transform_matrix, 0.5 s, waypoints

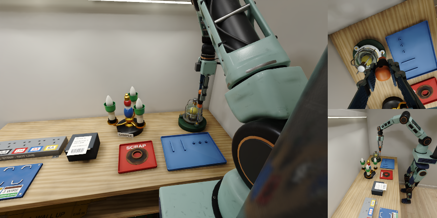R 600 -116 239, 0 0 -100, -100 9 0, 31. Base. Camera -87 187 580, 85 -13 -51, -14 -99 2
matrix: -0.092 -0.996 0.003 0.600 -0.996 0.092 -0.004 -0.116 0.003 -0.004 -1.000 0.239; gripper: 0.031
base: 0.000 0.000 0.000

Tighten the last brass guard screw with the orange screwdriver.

matrix: 0.887 -0.461 0.006 0.603 -0.461 -0.887 -0.001 -0.116 0.006 -0.002 -1.000 0.239; gripper: 0.000
